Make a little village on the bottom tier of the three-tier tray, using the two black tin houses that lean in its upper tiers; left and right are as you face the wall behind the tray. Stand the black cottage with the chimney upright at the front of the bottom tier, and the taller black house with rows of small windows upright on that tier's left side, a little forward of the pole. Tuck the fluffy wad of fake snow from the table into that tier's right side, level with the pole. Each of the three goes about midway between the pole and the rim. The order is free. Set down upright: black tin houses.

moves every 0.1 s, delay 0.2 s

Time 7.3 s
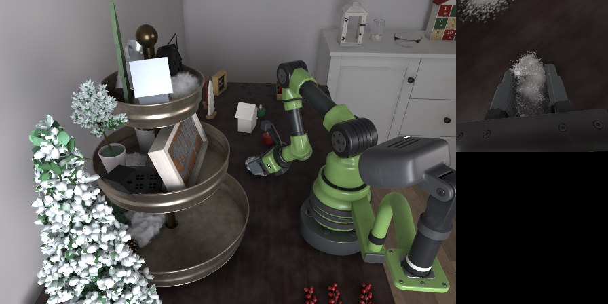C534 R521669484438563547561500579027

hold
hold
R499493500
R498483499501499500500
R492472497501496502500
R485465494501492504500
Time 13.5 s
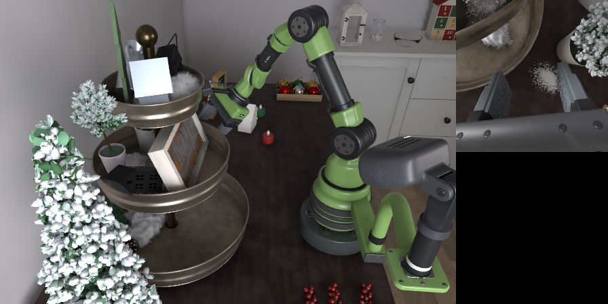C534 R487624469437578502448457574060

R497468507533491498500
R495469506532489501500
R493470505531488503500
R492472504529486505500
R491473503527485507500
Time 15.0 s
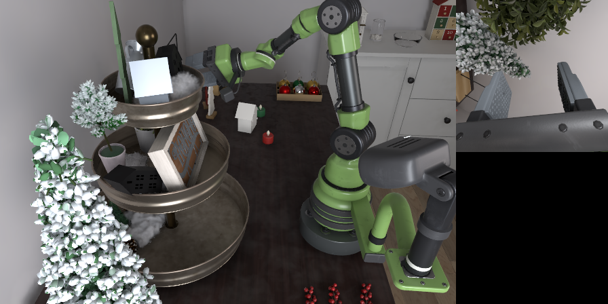C534 R478586472406528521465421450060

R495477488514470509500
R495477487514470509500
R496478486514469509500
R497480485513469509500
R499481484513470509500
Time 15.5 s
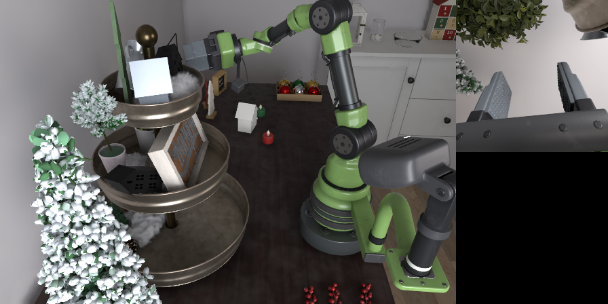C534 R475576467403515482503433426060

R499482483514470509500
R499483482514470509500
R499485481514471509500
R500488481513474509500
R500490482512477508500
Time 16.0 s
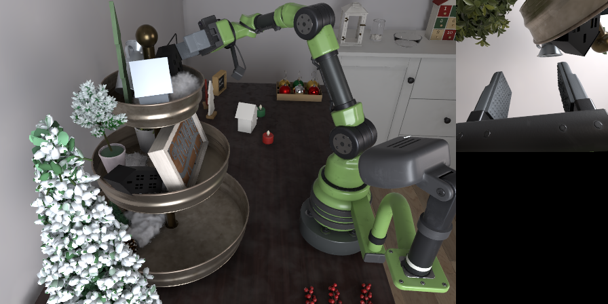C534 R474567460419512443546452425060

R499493484511480507500
R499495487509484506500
R499497491506490504500
hold
hold
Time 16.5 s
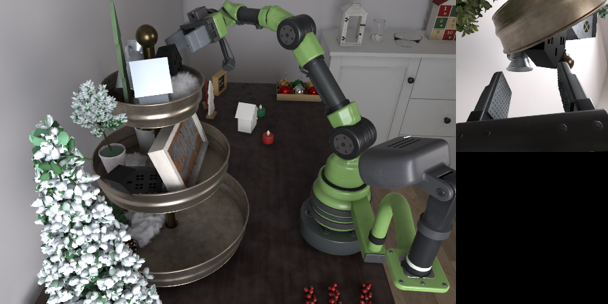C534 R473563452441517421574471439060

hold
R499499498500496502500
R499499496501493503500
R499499493502490505500
R499498490503488506500
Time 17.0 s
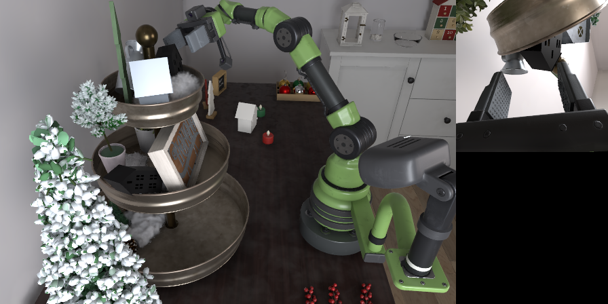C534 R473563451445517419577474442060

R498498486503487507500
R497499483504487507500
R496501481503489506500
R495504481503491505500
R494505481501494503500
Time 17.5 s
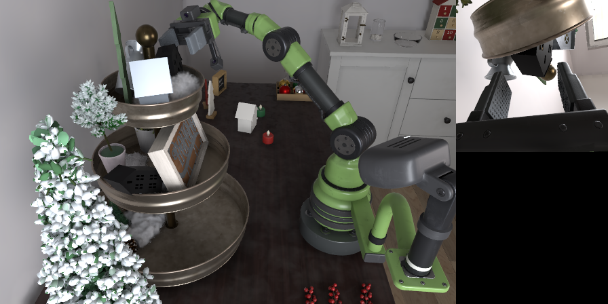C534 R472562446458517411588483455060

R494505481
R494504483
R495503485
R497502490
R498501495501500500500
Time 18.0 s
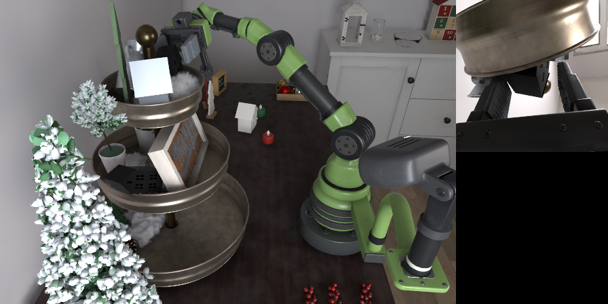C534 R470564438465517408592488463060

hold
R500500500500500500495
hold
R500500500500500500495
hold
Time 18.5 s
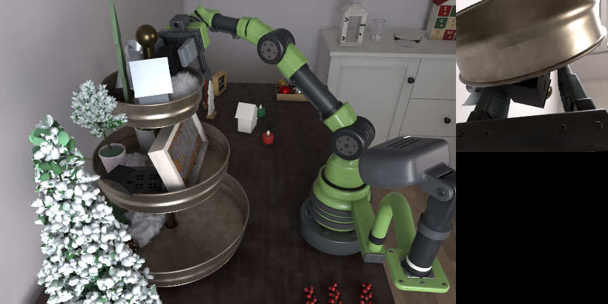C534 R469564436465518408592489463060

R500500500500500500495
hold
R500500500500500500495
hold
R500500500500500500495
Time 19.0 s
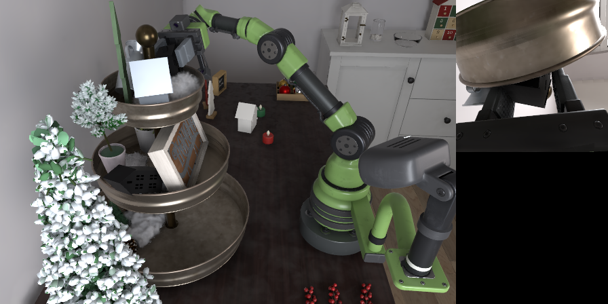C534 R469564436465517408592488463047

hold
R500500500500500500495
hold
R500499500
R501493501
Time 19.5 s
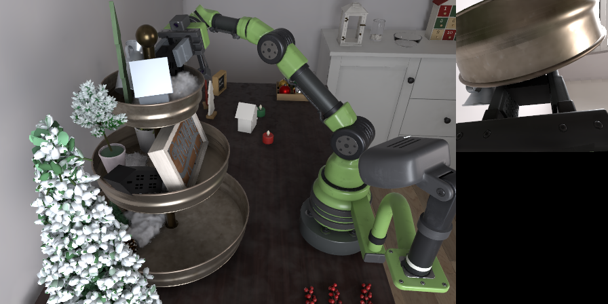C534 R469564436465517408592488463036

R502484502499501500495
R506473504498503502500
R511465506497505503500
R518468512498508504500
R523476519499510503500
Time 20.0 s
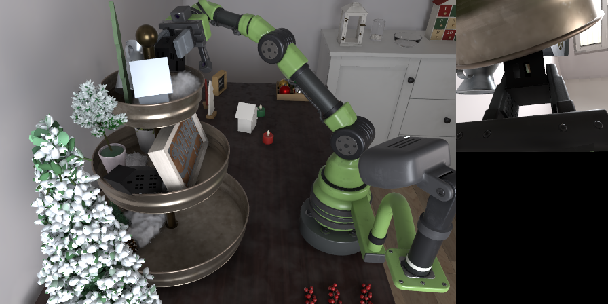C534 R470558437463516408592489461036

R524489524501510502500
R522499523501509501500
R515504516
hold
hold
